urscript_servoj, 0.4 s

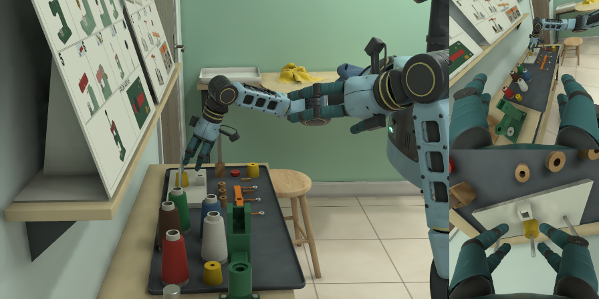R joints 45 48 -34 94 47 -91 -52, 582 -339 97, 37 -9 -92, 24 97 0, 46, tips 18 -31 131, 19 31 131, -19 31 131, -19 -31 131. L joints 23 45 40 138 -67 100 -109, 333 229 383, 48 -77 -42, -87 -39 -29, 112, tips 19 66 131, 19 -66 131, -19 -66 131, -19 66 131. Torso joints 630. Base. Camera 519 1091 621, -1 -94 -33, -100 2 -2
servoj([0.7831, 0.8316, -0.5918, 1.6367, 0.8165, -1.5924, -0.9058]) # right
rq_move(149) # right
set_thumb([0.018, -0.031, 0.131]) # right
set_index([0.019, 0.031, 0.131]) # right
set_middle([-0.019, 0.031, 0.131]) # right
set_ring([-0.019, -0.031, 0.131]) # right
servoj([0.4095, 0.7855, 0.6895, 2.4066, -1.1763, 1.7368, -1.9049]) # left
rq_move(0) # left
set_thumb([0.019, 0.066, 0.131]) # left
set_index([0.019, -0.066, 0.131]) # left
set_middle([-0.019, -0.066, 0.131]) # left
set_ring([-0.019, 0.066, 0.131]) # left
set_torso([0.630])
set_base([0.000, 0.000, 0.0000])

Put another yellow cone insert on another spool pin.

servoj([0.2947, 1.2990, -0.3363, 2.0483, 1.0008, -1.4231, -0.6142]) # right
rq_move(148) # right
set_thumb([0.018, -0.032, 0.131]) # right
set_index([0.019, 0.032, 0.131]) # right
set_middle([-0.019, 0.030, 0.131]) # right
servoj([0.4100, 0.7867, 0.6879, 2.4061, -1.1779, 1.7361, -1.9049]) # left
set_base([0.000, 0.000, -0.0002])
